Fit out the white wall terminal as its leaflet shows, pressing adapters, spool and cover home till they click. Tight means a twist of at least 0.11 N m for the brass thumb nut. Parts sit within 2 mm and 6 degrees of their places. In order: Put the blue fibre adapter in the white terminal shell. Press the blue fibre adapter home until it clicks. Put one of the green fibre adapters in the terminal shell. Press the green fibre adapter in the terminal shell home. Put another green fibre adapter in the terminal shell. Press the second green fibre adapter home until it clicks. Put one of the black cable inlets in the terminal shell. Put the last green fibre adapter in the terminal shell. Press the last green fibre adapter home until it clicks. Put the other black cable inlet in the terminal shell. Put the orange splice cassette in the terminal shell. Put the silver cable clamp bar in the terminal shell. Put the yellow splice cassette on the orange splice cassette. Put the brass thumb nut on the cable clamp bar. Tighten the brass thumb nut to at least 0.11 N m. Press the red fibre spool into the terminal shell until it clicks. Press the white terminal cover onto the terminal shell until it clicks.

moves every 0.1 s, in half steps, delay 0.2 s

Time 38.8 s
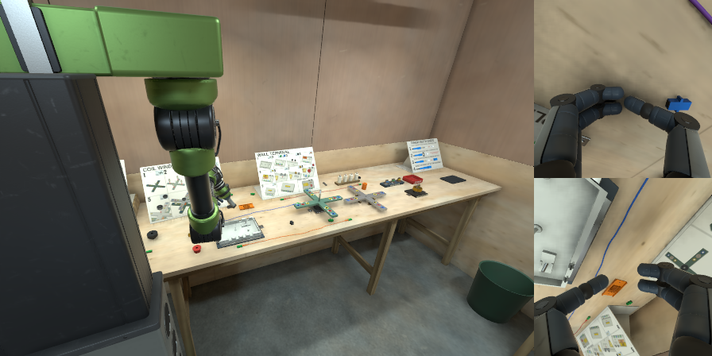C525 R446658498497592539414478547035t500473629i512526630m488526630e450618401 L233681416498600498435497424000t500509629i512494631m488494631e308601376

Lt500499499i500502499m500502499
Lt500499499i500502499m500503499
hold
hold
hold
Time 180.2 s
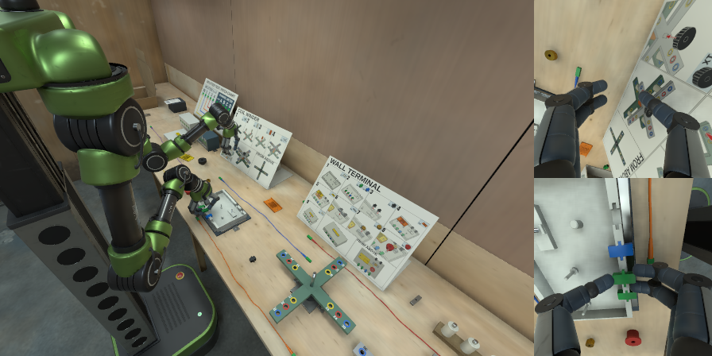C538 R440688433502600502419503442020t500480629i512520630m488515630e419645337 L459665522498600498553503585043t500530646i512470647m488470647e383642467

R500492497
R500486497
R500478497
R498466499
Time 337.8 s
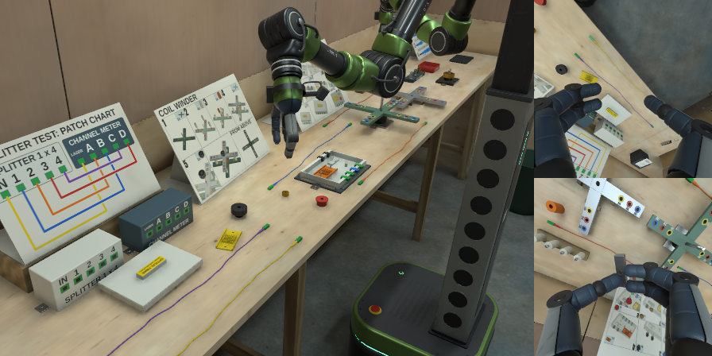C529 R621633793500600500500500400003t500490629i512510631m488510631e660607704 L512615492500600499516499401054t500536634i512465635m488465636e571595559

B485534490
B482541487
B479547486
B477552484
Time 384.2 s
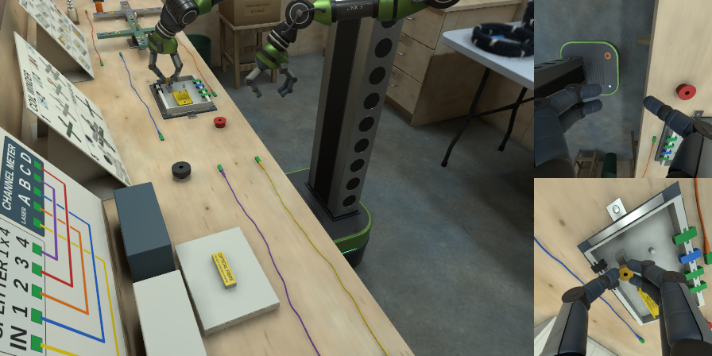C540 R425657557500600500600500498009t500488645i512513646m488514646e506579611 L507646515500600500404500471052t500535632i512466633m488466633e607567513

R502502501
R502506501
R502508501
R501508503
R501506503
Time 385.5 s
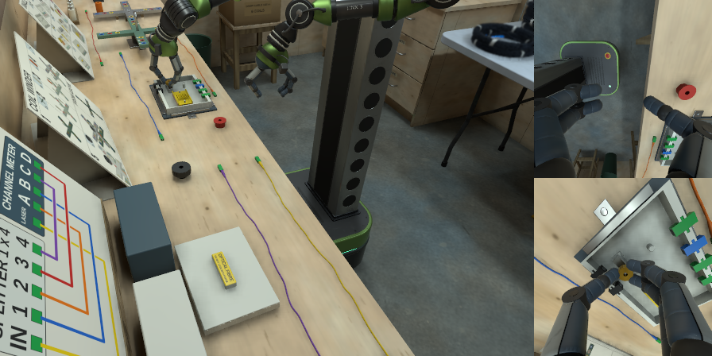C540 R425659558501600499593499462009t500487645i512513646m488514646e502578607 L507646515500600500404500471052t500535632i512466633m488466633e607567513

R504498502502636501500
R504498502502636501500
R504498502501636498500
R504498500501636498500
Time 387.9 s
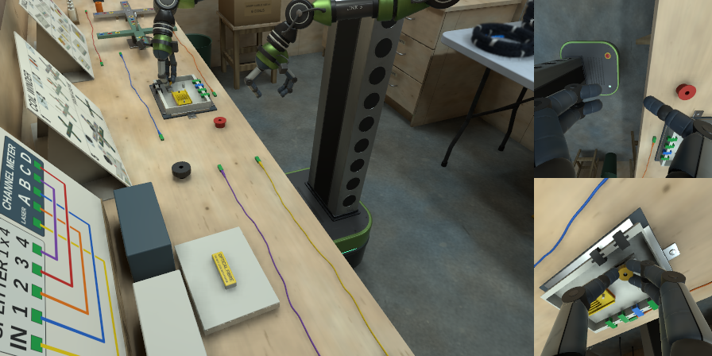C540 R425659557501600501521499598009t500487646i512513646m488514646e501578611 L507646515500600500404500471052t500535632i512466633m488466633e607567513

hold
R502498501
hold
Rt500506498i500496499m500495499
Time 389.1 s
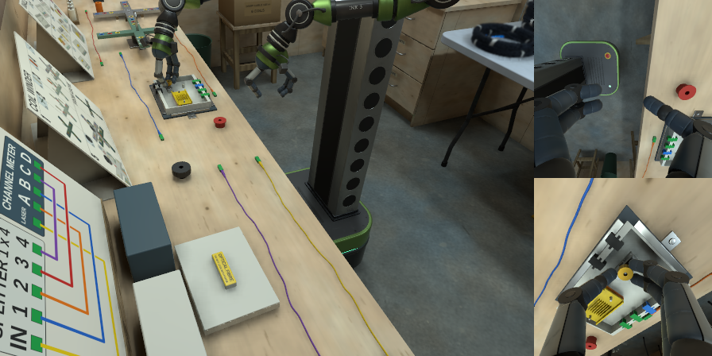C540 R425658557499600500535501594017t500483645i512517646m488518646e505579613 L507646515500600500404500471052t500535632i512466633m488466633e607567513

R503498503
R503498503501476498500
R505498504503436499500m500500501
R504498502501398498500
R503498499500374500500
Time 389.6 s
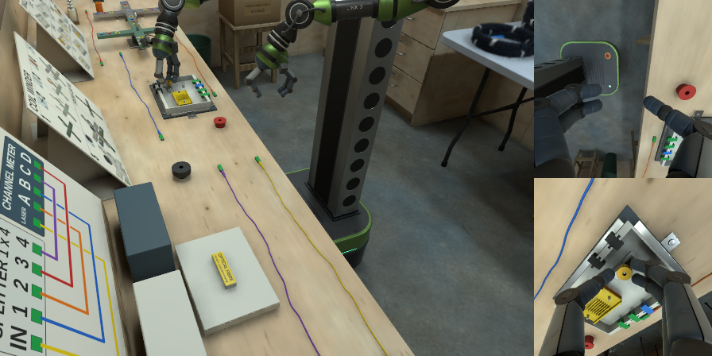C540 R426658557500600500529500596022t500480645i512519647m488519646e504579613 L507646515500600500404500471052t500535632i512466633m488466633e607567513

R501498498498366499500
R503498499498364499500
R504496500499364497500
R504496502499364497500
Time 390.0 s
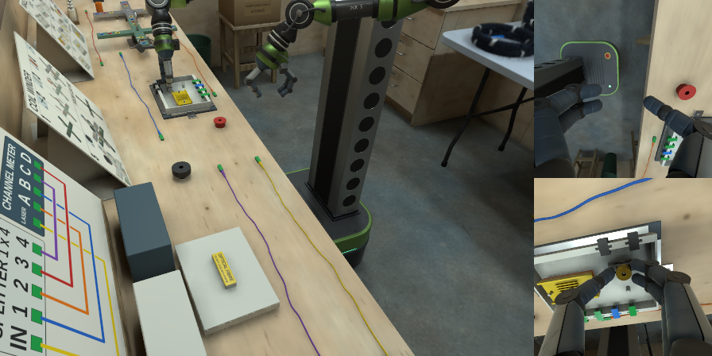C540 R426659557499600501461499592022t500480645i512519647m488519647e495577609 L507646515500600500404500471052t500535632i512466633m488466633e607567513

R504496502502364496500
R504496502502364496500
R504496502503364497500
R504496502503364499500
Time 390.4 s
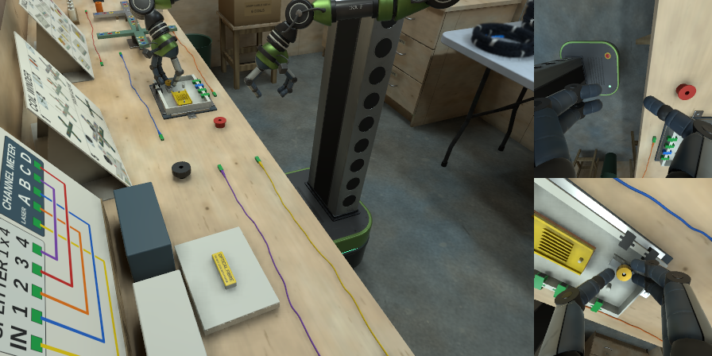C540 R426659557499600499404499530022t500480645i512519647m488519647e481571600 L507646515500600500404500471052t500535632i512466633m488466633e607567513

R503498503503364499500
R503498503503364499500
R503498503503364499500
R501498503503364499500
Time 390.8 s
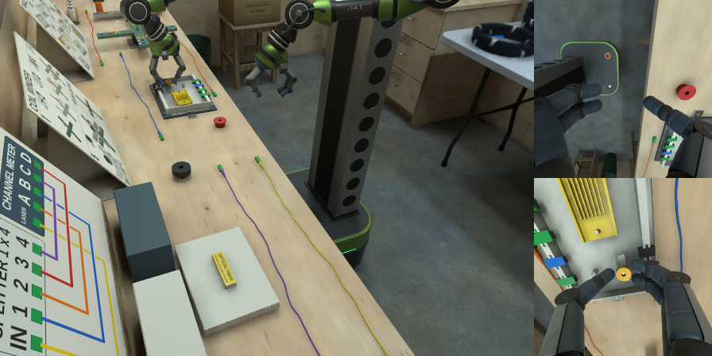C540 R426659557499600499407499463022t500480645i512519647m488519647e477568595 L507646515500600500404500471052t500535632i512466633m488466633e607566513

R501498503503364499500
R501498503503364499500
R501498503502364501500
R501498503502364501500
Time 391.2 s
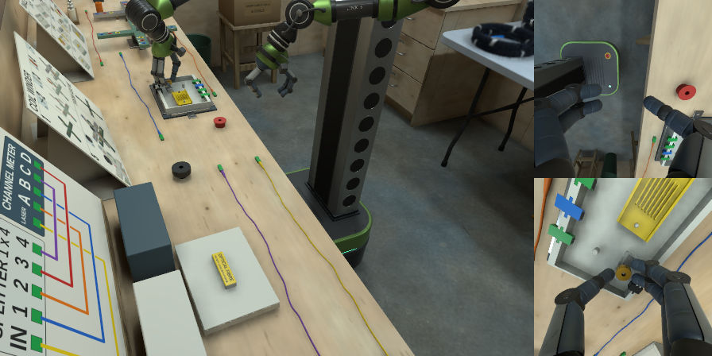C540 R426658557500600499469499405022t500480645i512519647m488519647e482569591 L507646515500600500404500471052t500535632i512466633m488466633e607566513

R501498503502364501500
R501498503502364501500
R501498503501364503500
R501500503499364502500
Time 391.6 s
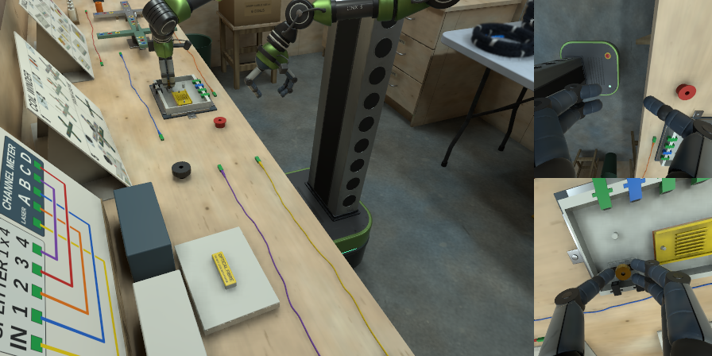C540 R426658557501600500535499406022t500480645i512519647m488519647e490573595 L507646515500600500404500471052t500535632i512466633m488466633e607566513

R502500501499364502500
R500498500499364502500
R500498500499388502500
R497498501498428504500
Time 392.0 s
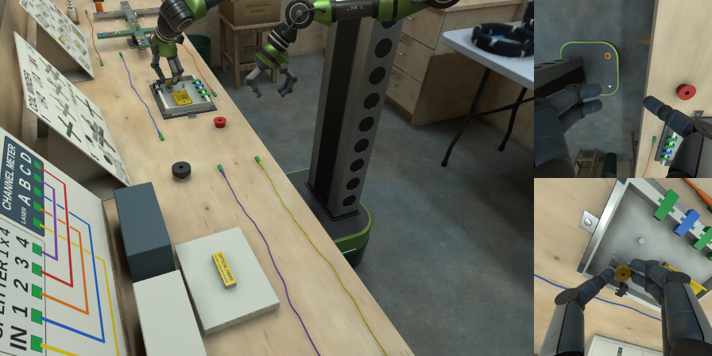C540 R426658557501600501594499467022t500480645i512519647m488519647e503578607 L507646515500600500404500471052t500535632i512466633m488466633e607567513

hold
hold
Rt500505500i500495500m500494500
R502498501
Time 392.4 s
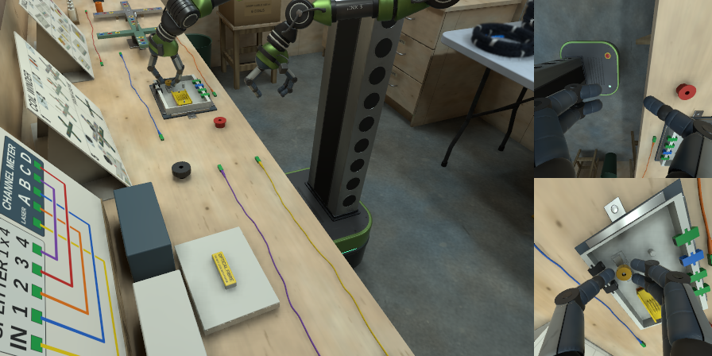C540 R425658557500600501600500498022t500480645i512519647m488519647e506579610 L507646515500600500404500471052t500535632i512466633m488466633e607567513

Rt500505500i500495500m500494500
Rt500505500i500495500m500499500
Rt500501499i500499499m500498499
Rt500506498i500496498m500494498
Rt500510495i500492496m500490496
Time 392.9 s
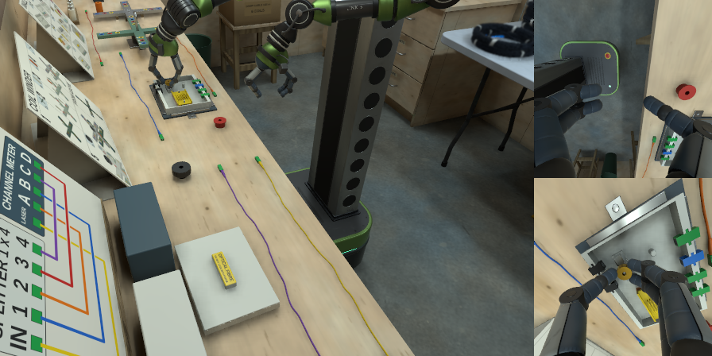C540 R425658557499600500600501498011t500485645i512514646m488514647e506579611 L507646515500600500404500471052t500535632i512466633m488466633e607567513

Ri500493498m500491497
Rt500509497
R502498501
R502500501498524499500
R504500502498564499500
R504500502500602500500
R502498501500624500500
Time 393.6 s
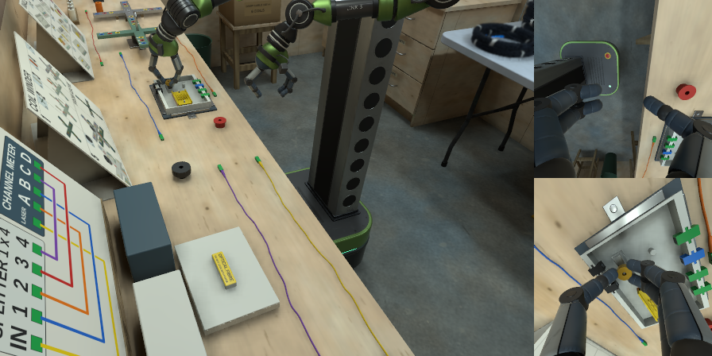C540 R425658557500600500600500491011t500485645i512513646m488514647e506579610 L507646515500600500404500471052t500535632i512466633m488466633e607567513

R502498501502634501500t500509496
R502498501502636501500t500510496i500493497m500492497
R502498501502636501500t500512495i500492497m500491497
R504498502502636501500m500491496
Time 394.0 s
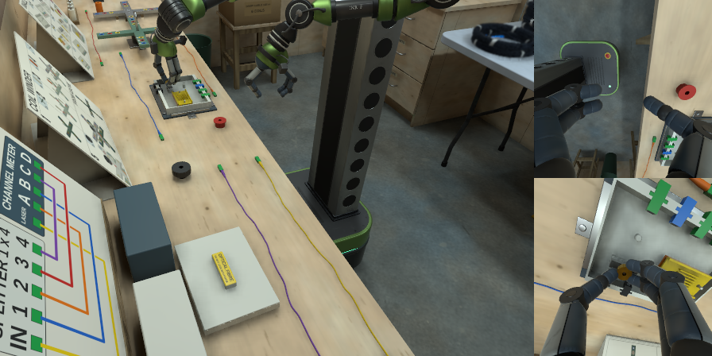C540 R426659557500600499572499430010t500485645i512513646m488513647e499577603 L507646515500600500404500471052t500535632i512466633m488466633e607567513

R504498502501636498500i500492497
R504498502501636498500
R502498501501636498500
R503498499501636498500
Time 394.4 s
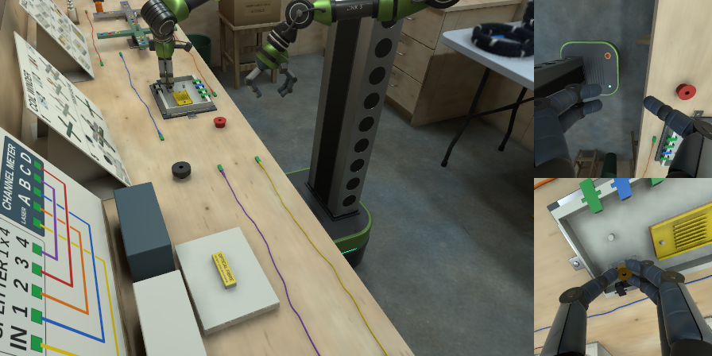C540 R426659558499600499502499400009t500485645i512512646m488512646e488572595 L507646515500600500404500471052t500535632i512466633m488466633e607567513

R503496499501636498500
R503498499499636497500
R503498499498638499500
R503498499498638499500
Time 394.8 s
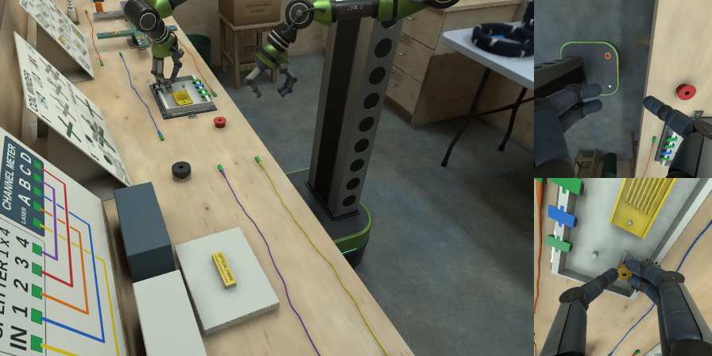C540 R426659557499600501425499434009t500486645i512512646m488512646e477567591 L507646515500600500404500471052t500535632i512466633m488466633e607567513

R503498499498636499500
R500498500498636499500
R500498500498636499500
R500498500498636499500t500510496i500493498m500493498
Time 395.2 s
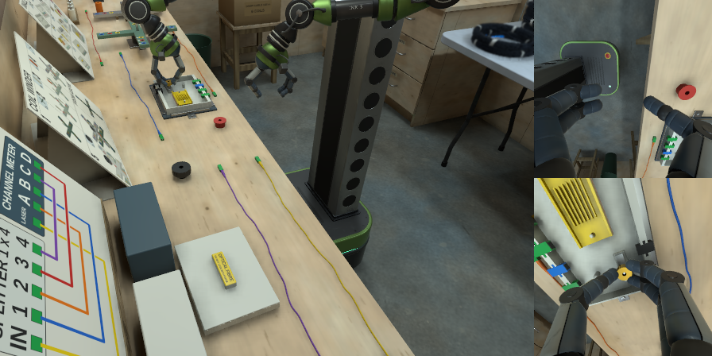C540 R426659557499600501400499505009t500486645i512512646m488512646e478569597 L507646515500600500404500471052t500535632i512466633m488466633e607566513

R500498500497636501500t500511495i500492497m500492497
R500498500497636501500t500512495
R500498500497636501500
R500498500497636501500m500491497
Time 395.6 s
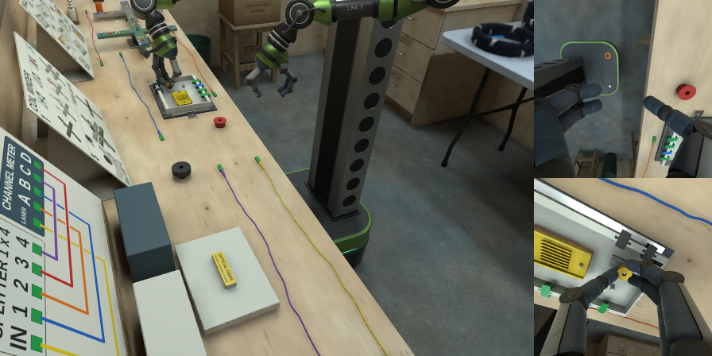C540 R426659557500600501426499567009t500486645i512512646m488512646e484573603 L507646515500600500404500471052t500535632i512466633m488466633e607567513

R499498502497636501500
R501498503497636501500
R500498500497614503500
R502498501497572503500
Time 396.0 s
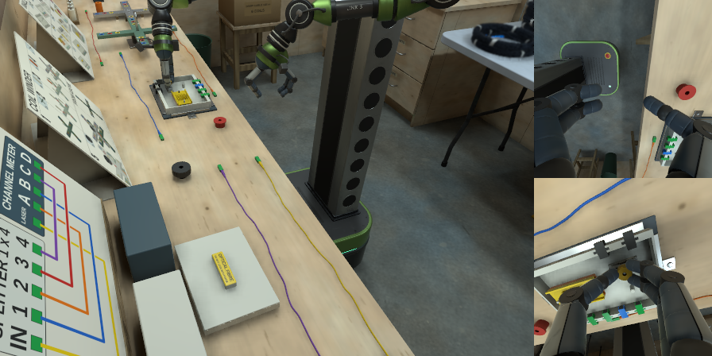C540 R426659557500600501494499600009t500486645i512512646m488512647e497578610 L507646515500600500404500471052t500535632i512466633m488466633e607567513

hold
R502498501t500510496i500493497m500492497
Rt500508498i500494498m500494498
hold
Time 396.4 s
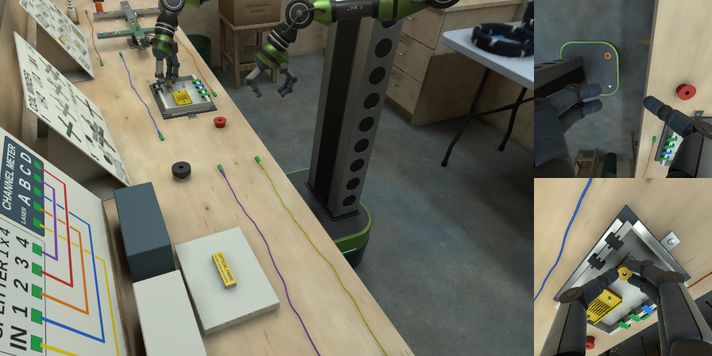C540 R426659557500600500534500594009t500486645i512513646m488513647e505579613 L507646515500600500404500471052t500535632i512466633m488466633e607567513

Rt500507497i500495498
R502498501t500503498i500497499m500497499
Rt500500499i500500499m500500499
Rt500498500i500502500m500502500
Rt500497500i500503500m500503500
Rt500497500i500504500m500504500
hold
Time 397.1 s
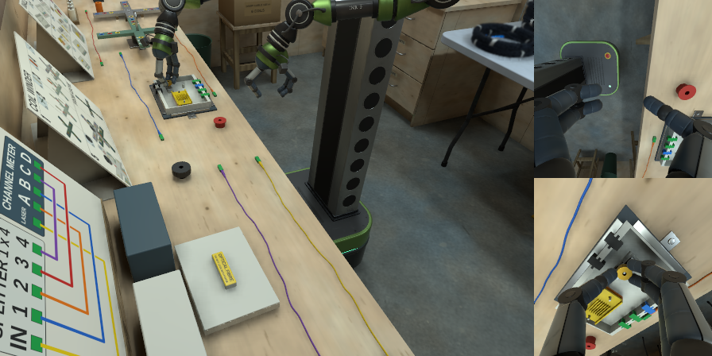C540 R426658557500600500534500594017t500482645i512516646m488516647e505579613 L507646515500600500404500471052t500535632i512466633m488466633e607567513

hold
Rm500502500
R502500501500470500500t500499500i500501500
R504498502501428498500
R502498501501392498500
R502498501500372500500
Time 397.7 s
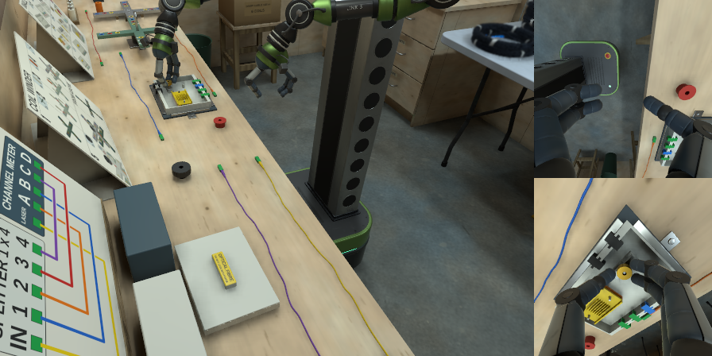C540 R426658557500600500531500595020t500481645i512518646m488519647e504579613 L507646515500600500404500471052t500535632i512466633m488466633e607567513

R500498500498366499500
R503496499498364499500
R504496500499364497500
R504496500501364498500
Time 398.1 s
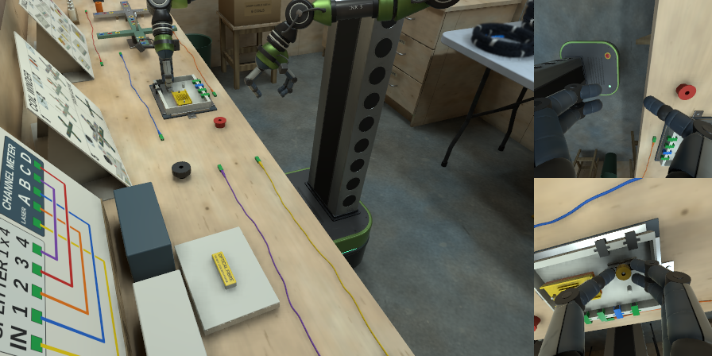C540 R426659557499600501467499594021t500480645i512519646m488519647e495577609 L507646515500600500404500471052t500535632i512466633m488466633e607567513

R504496502502364496500
R504496502502364496500
R503496503503364497500
R503498503503364499500
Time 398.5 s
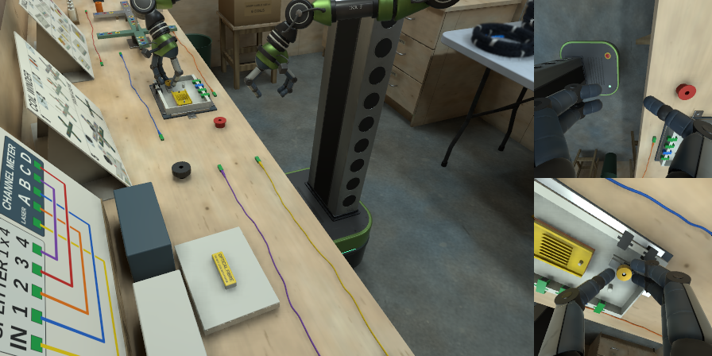C540 R426659557498600500410499544021t500480645i512519646m488519647e483572602 L507646515500600500404500471052t500535632i512466633m488466633e607567513

R503498503503364499500
R503496503503364499500
R504496502503364499500
R504498502503364499500
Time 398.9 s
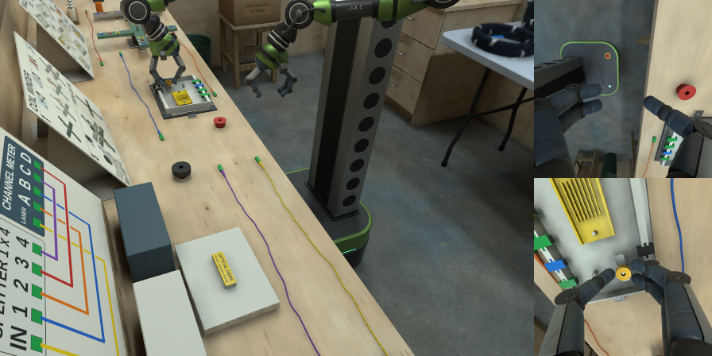C540 R426659557499600499408499460021t500480645i512519646m488519647e477567593 L507646515500600500404500471052t500535632i512466633m488466633e607566513

R501498503503364499500
R501498503502364501500
R501498503502364501500
R501498503502364501500
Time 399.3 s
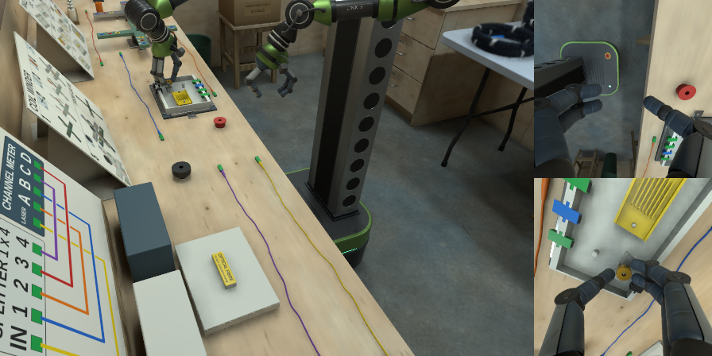C540 R426658557500600499454499411021t500480645i512519646m488519647e480568591 L507646515500600500404500471052t500535632i512466633m488466633e607566513

R501498503502364501500
R501498503502364501500
R501500503501364503500
R499500502499364502500
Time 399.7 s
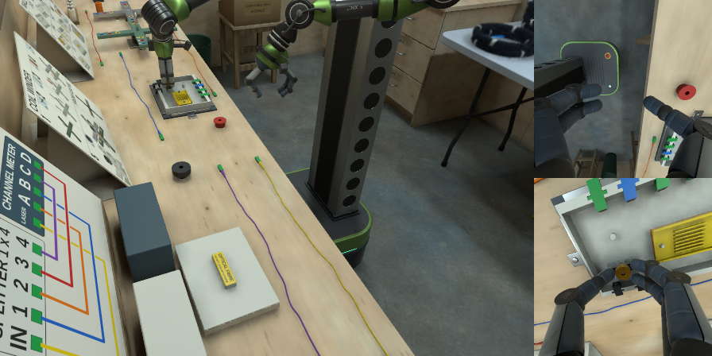C540 R426658557501600500539499408021t500480645i512519646m488519647e493575598 L507646515500600500404500471052t500535632i512466633m488466633e607567513

R499500502499364502500
R500498500499364502500
R500498500498394504500
R500498500498436504500
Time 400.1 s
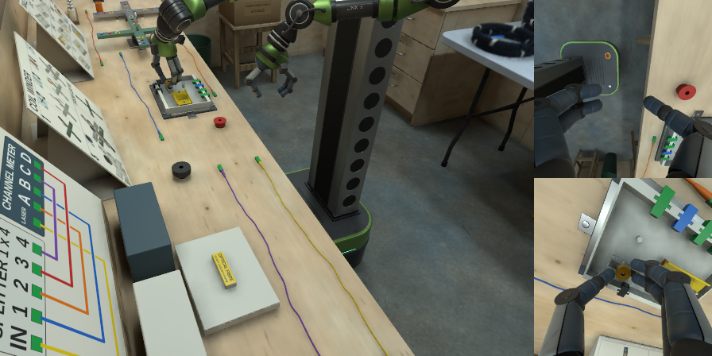C540 R426658557501600500588499453021t500480645i512519646m488519647e501578605 L507646515500600500404500471052t500535632i512466633m488466633e607567513

hold
Ri500499501m500498500
R500498500t500504501i500496501m500494500
Ri500495500
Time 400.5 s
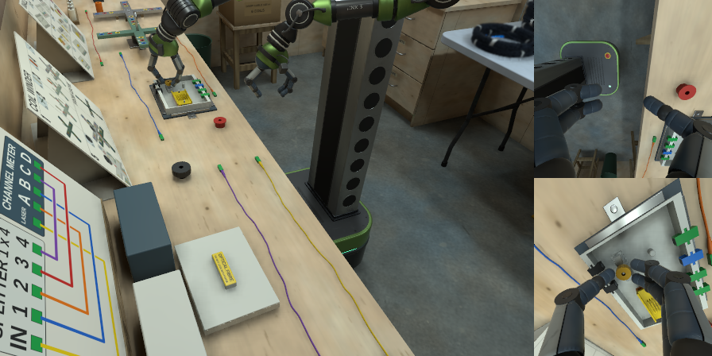C540 R425658557500600501600500497021t500480645i512519646m488519647e506579610 L507646515500600500404500471052t500535632i512466633m488466633e607567513

Rt500504500i500494499m500494499
Rt500506500i500493500m500494500
Rt500504499i500497499m500497499
Rt500508496i500494497m500494497
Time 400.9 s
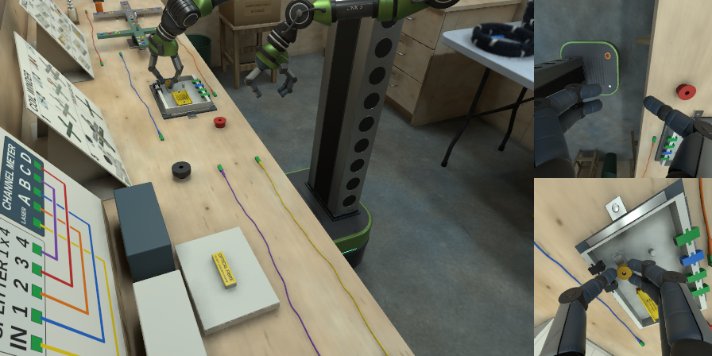C540 R425658557500600500600500498013t500484646i512514647m488514647e506579611 L507646515500600500404500471052t500535632i512466633m488466633e607567513

Rt500513494i500491495m500490495
Rt500513494i500490496
Rm500490496
R502498501500502500500
R504498502498532499500
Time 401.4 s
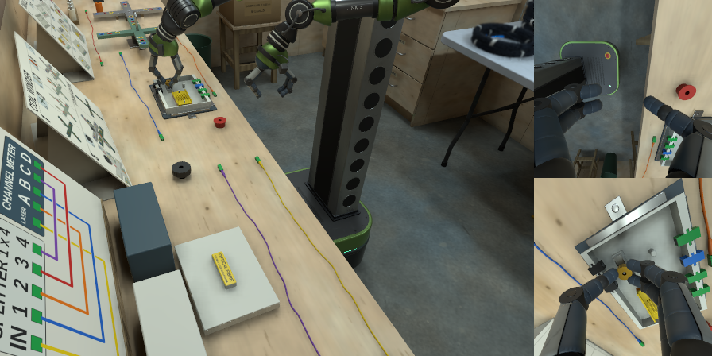C540 R425658557500600500600500498010t500486645i512513646m488513646e506579611 L507646515500600500404500471052t500535632i512466633m488466633e607567513

R504500502498574499500
R502498501500608500500
R501498503502626501500
R501498503502634501500
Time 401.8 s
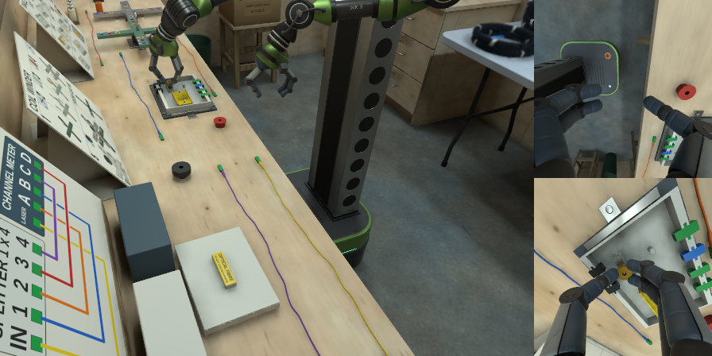C540 R426658557501600500598499483010t500486645i512513646m488513646e505579609 L507646515500600500404500471052t500535632i512466633m488466633e607567513

R501498503502636501500
R502498501502636501500
R502498501502636501500
R502498501502636501500
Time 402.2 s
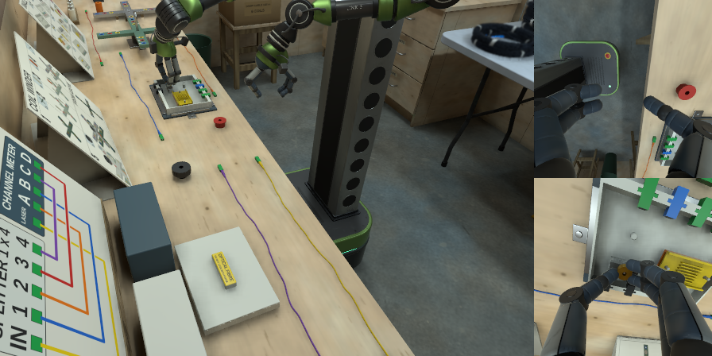C540 R426659558500600499562499421010t500486645i512513646m488513646e496576600 L507646515500600500404500471052t500535632i512466633m488466633e607567513

R502498501501636498500
R504498500501636498500
R504498500501638498500
R503498499499638497500
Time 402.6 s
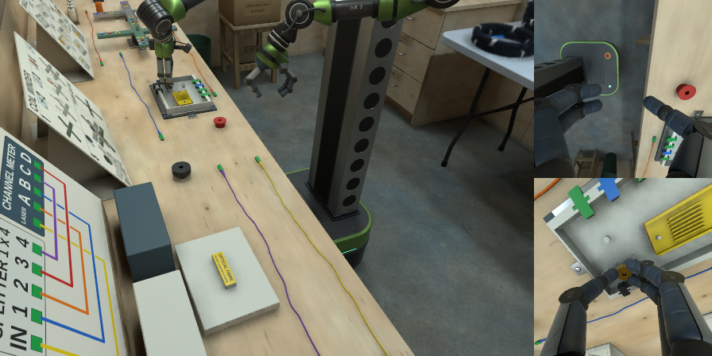C540 R426659558499600499480499402010t500485645i512512646m488512646e483569592 L507646515500600500404500471052t500535632i512466633m488466633e607567513

R503498499499636497500
R503498499499636497500
R503498499498636499500
R501498498498636499500
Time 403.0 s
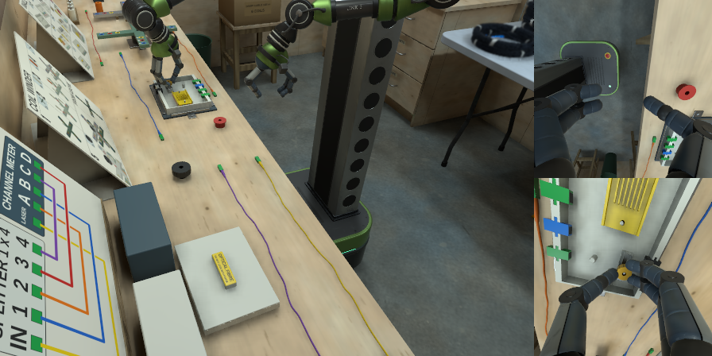C540 R426659557499600500422499437010t500485645i512512646m488512646e477567592 L507646515500600500404500471052t500535632i512466633m488466633e607567513

R500498500498636499500
R500498500498636499500
R500498500498638499500
R500498500497638501500
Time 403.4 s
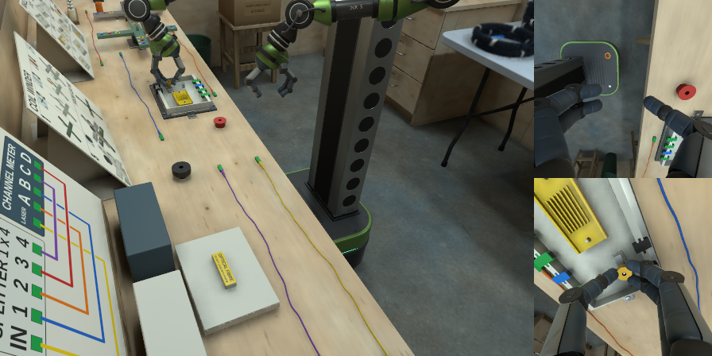C540 R426659557499600501400499509010t500485645i512512646m488512646e478569598 L507646515500600500404500471052t500535632i512466633m488466633e607567513

R500498500497638501500
R500498500497636501500
R500498500497636501500
R500498500497636501500
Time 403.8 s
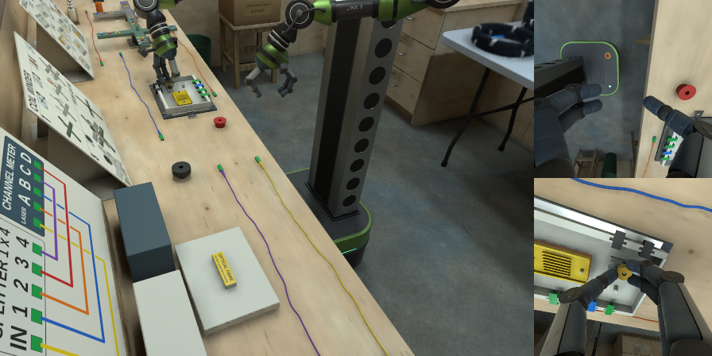C540 R426659557500600501436499577010t500485645i512512646m488512646e488575606 L507646515500600500404500471052t500535632i512466633m488466633e607567513

R502498501497634501500
R502498501497604503500
R503498499497562503500
hold
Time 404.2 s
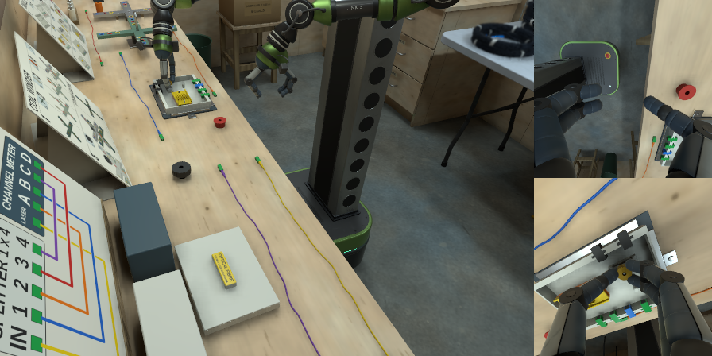C540 R426659557501600501517499599010t500485645i512512646m488512646e503579612 L507646515500600500404500471052t500535632i512466633m488466633e607567513

hold
hold
hold
Rt500508497i500495498m500494498
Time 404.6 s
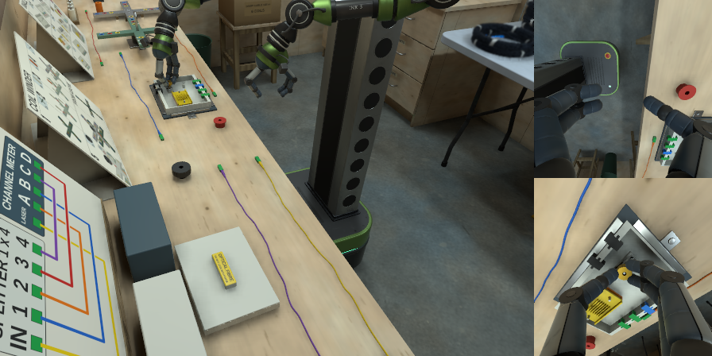C540 R426659557500600500534500594010t500485645i512512646m488512646e505579613 L507646515500600500404500471052t500535632i512466633m488466633e607567513

Rt500502500i500499500m500498500
Rt500499500i500501500m500501500
R501498503t500498500i500502500m500502500
Rt500497499i500503499m500503499
Rt500497500i500503500m500503500
Ri500503500m500503500
Ri500503500m500503500
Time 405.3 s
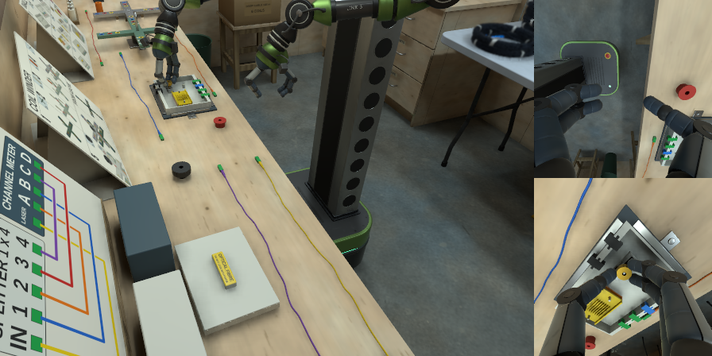C540 R426658557500600500534500594018t500481645i512516646m488516646e505579613 L507646515500600500404500471052t500535632i512466633m488466633e607567513

R502498501500488500500t500499500
R502498501500450500500i500502500
R502498501500410500500t500499500
R502498501500380500500
R503498499500368500500
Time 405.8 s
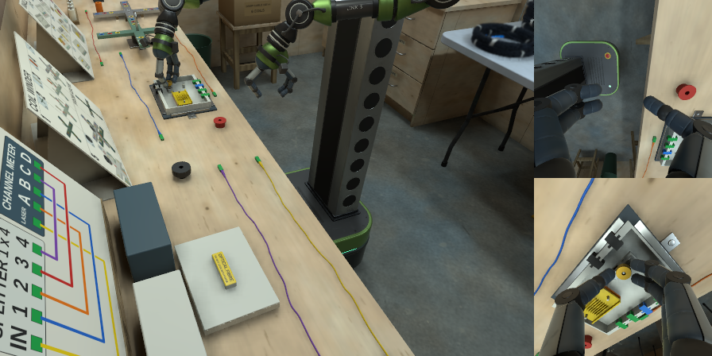C540 R426658557500600500526500596021t500480645i512519646m488519646e504579613 L507646515500600500404500471052t500535632i512466633m488466633e607567513

R503498499499364497500m500501500
R503496499499364497500
R504496502501364498500
R504496502501364498500
